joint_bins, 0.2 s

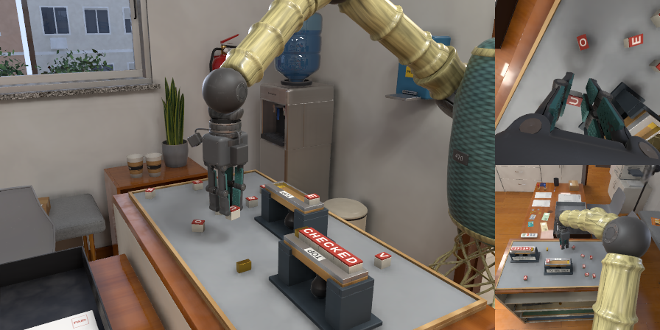R joints 129 -3 39 82 -34 -58 98, 791 128 97, 1 0 -100, -76 -65 -1, 25. Torso joints 560. Camera 838 962 445, -10 -95 -31, -99 11 -1

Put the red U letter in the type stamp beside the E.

145 130 129 152 133 135 155 0 128
